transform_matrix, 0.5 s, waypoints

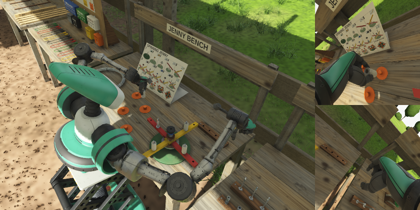R 561 -442 282, 0 -1 -100, 99 10 0, 27, tips 15 18 125, 15 75 125, 6 44 74, -10 40 66, -22 39 60. L 459 170 192, 2 2 -100, -87 -50 -3, 11, tips 15 -27 124, 16 -61 125, 6 -45 63, -10 -43 56, -22 -42 51. Base. Camera -146 -761 1081, 45 59 -67, 79 -61 0
right matrix: -0.104 0.995 0.004 0.561 0.995 0.104 -0.007 -0.442 -0.007 0.003 -1.000 0.282; gripper: 0.027; thumb: 0.015 0.018 0.125; index: 0.015 0.075 0.125; middle: 0.006 0.044 0.074; ring: -0.010 0.040 0.066; little: -0.022 0.039 0.060
left matrix: 0.496 -0.868 0.017 0.459 -0.869 -0.495 0.022 0.170 -0.011 -0.026 -1.000 0.192; gripper: 0.011; thumb: 0.015 -0.027 0.124; index: 0.016 -0.061 0.125; middle: 0.006 -0.045 0.063; ring: -0.010 -0.043 0.056; little: -0.022 -0.042 0.051
base: 0.000 0.000 0.000

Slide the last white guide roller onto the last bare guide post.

right matrix: -0.104 0.995 0.004 0.561 0.995 0.104 -0.006 -0.442 -0.006 0.004 -1.000 0.282; index: 0.015 0.076 0.126; little: -0.022 0.040 0.059
left matrix: 0.496 -0.868 0.020 0.413 -0.868 -0.496 0.017 -0.031 -0.005 -0.026 -1.000 0.214; gripper: 0.000; thumb: 0.016 -0.041 0.120; index: 0.018 -0.048 0.121; little: -0.021 -0.042 0.051
